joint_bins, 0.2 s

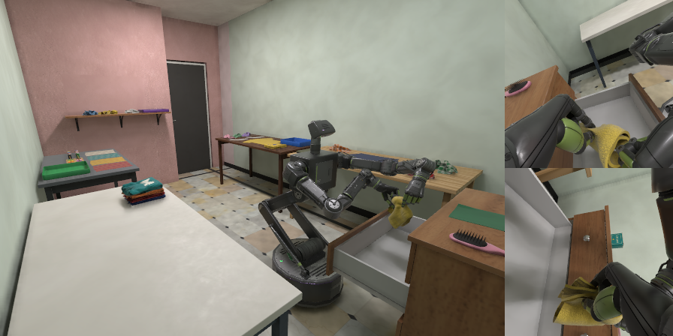R joints 63 0 -66 104 9 -92 9, 503 100 801, 61 -30 -73, 56 82 14, 0, tips 13 38 123, 16 56 124, 7 45 63, -10 43 56, -22 42 51. L joints 88 19 -65 58 104 -87 -30, 559 55 846, -21 -2 -98, -27 96 4, 0, tips 9 -36 123, 17 -50 125, 7 -45 62, -10 -43 56, -22 -42 51. Torso joints 192. Base. Camera 1049 -1215 1370, -79 55 -27, 58 81 -2

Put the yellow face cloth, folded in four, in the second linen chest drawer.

129 125 143 126 146 124 127 0 128 128 128 128 128 128 128 128 128 128 128 128 128 128 128 131 121 126 114 129 119 127 1 128 128 128 128 128 128 128 128 128 128 128 128 128 128 128 128 128 128 128
